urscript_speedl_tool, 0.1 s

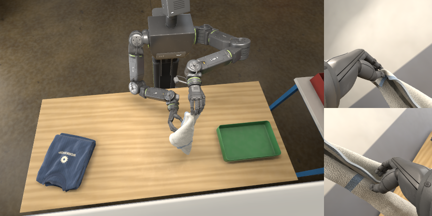R 113 960 351, 66 0 -75, -75 0 -66, 32, tips 13 17 105, 18 61 105, 4 62 105, -10 62 102, -23 64 92. L 143 733 339, 3 67 -75, -2 75 67, 1, tips 13 -29 105, 18 -42 106, 2 -42 107, -12 -41 104, -23 -39 92. Base. Camera 1320, 1 90 44, 100 -1 0

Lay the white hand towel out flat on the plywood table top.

speedl(in_tool([0.000, 0.000, 0.000, 0.00, 0.00, 0.00]), a=5) # right
rq_move(186) # right
set_thumb([0.000, 0.000, 0.000]) # right
set_index([0.000, 0.000, 0.000]) # right
set_middle([0.000, 0.000, 0.000]) # right
set_ring([0.000, 0.000, 0.000]) # right
set_little([0.000, 0.000, 0.000]) # right
speedl(in_tool([0.000, 0.000, 0.000, 0.00, 0.00, 0.00]), a=5) # left
rq_move(255) # left
set_thumb([0.000, 0.000, 0.000]) # left
set_index([0.000, 0.000, 0.000]) # left
set_middle([0.000, 0.000, 0.000]) # left
set_ring([0.000, 0.000, 0.000]) # left
set_little([0.000, 0.000, 0.000]) # left
set_base([0.000, 0.000, 0.00])
